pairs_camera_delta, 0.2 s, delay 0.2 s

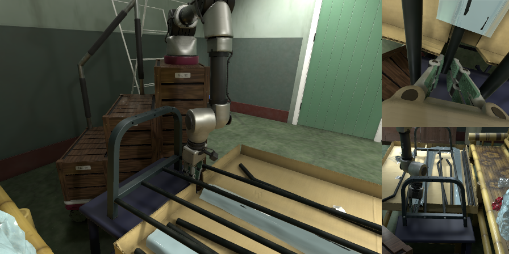R 2 189 834, -10 86 51, -62 35 -71, 18. Camera 506, 2 -93 -36

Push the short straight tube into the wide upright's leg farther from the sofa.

position x=+4 y=+2 z=-3 rotation rx=+0.1 ry=+0.0 rz=+0.1 grip=+15
